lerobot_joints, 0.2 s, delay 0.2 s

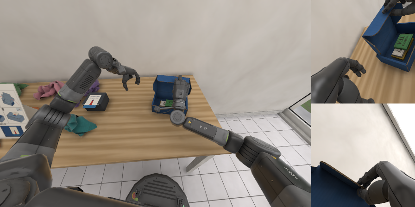R joints 55 20 -78 96 -60 -73 96, 600 -22 1002, 97 -1 -24, 24 0 97, 0, tips 15 39 124, 25 54 127, 6 54 125, -10 43 56, -22 42 51. L joints 61 43 -37 96 65 -82 4, 555 234 977, 0 0 -100, -86 52 0, 62, tips 15 -8 124, 24 -85 126, 6 -85 125, -10 -40 66, -21 -40 59. Torso joints 270. Base. Head 10 45. Camera 101 15 1358, 66 12 -74, 17 -99 -1
{"right_j1.pos": 54.6, "right_j2.pos": 20.4, "right_j3.pos": -77.7, "right_j4.pos": 96.4, "right_j5.pos": -59.8, "right_j6.pos": -73.2, "right_j7.pos": 96.2, "right_grip.pos": 0, "right_thumb_x.pos": 15.1, "right_thumb_y.pos": 39.5, "right_thumb_z.pos": 124.2, "right_index_x.pos": 24.6, "right_index_y.pos": 53.8, "right_index_z.pos": 126.7, "right_middle_x.pos": 6.3, "right_middle_y.pos": 54.0, "right_middle_z.pos": 125.5, "right_ring_x.pos": -10.0, "right_ring_y.pos": 43.3, "right_ring_z.pos": 55.5, "right_little_x.pos": -22.1, "right_little_y.pos": 41.7, "right_little_z.pos": 50.6, "left_j1.pos": 61.2, "left_j2.pos": 43.4, "left_j3.pos": -36.9, "left_j4.pos": 95.8, "left_j5.pos": 64.6, "left_j6.pos": -82.5, "left_j7.pos": 3.7, "left_grip.pos": 65, "left_thumb_x.pos": 14.6, "left_thumb_y.pos": -7.9, "left_thumb_z.pos": 124.4, "left_index_x.pos": 23.8, "left_index_y.pos": -85.3, "left_index_z.pos": 125.6, "left_middle_x.pos": 6.1, "left_middle_y.pos": -84.7, "left_middle_z.pos": 125.3, "left_ring_x.pos": -9.9, "left_ring_y.pos": -40.3, "left_ring_z.pos": 65.8, "left_little_x.pos": -21.0, "left_little_y.pos": -39.6, "left_little_z.pos": 59.2, "t1.pos": 269.8, "forward.pos": 0.0, "left.pos": 0.0, "turn_left.pos": 0.0, "pan.pos": 9.6, "tilt.pos": 44.8}

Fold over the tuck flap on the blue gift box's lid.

{"right_j1.pos": 54.6, "right_j2.pos": 20.3, "right_j3.pos": -77.7, "right_j4.pos": 96.3, "right_j5.pos": -59.5, "right_j6.pos": -73.2, "right_j7.pos": 96.1, "right_grip.pos": 5, "right_thumb_x.pos": 14.9, "right_thumb_y.pos": 35.5, "right_thumb_z.pos": 124.0, "right_index_x.pos": 23.1, "right_index_y.pos": 55.2, "right_index_z.pos": 125.6, "right_middle_x.pos": 6.5, "right_middle_y.pos": 57.9, "right_middle_z.pos": 125.0, "right_ring_x.pos": -10.1, "right_ring_y.pos": 43.5, "right_ring_z.pos": 55.4, "right_little_x.pos": -21.8, "right_little_y.pos": 41.7, "right_little_z.pos": 50.5, "left_j1.pos": 68.3, "left_j2.pos": 36.8, "left_j3.pos": -39.0, "left_j4.pos": 87.8, "left_j5.pos": 65.0, "left_j6.pos": -85.2, "left_j7.pos": -0.2, "left_grip.pos": 55, "left_thumb_x.pos": 14.8, "left_thumb_y.pos": -12.2, "left_thumb_z.pos": 124.4, "left_index_x.pos": 23.8, "left_index_y.pos": -82.0, "left_index_z.pos": 125.6, "left_middle_x.pos": 6.1, "left_middle_y.pos": -80.3, "left_middle_z.pos": 125.3, "left_ring_x.pos": -9.9, "left_ring_y.pos": -40.3, "left_ring_z.pos": 66.8, "left_little_x.pos": -21.0, "left_little_y.pos": -38.6, "left_little_z.pos": 59.2, "t1.pos": 269.8, "forward.pos": 0.0, "left.pos": -0.1, "turn_left.pos": 0.0, "pan.pos": 9.5, "tilt.pos": 44.7}
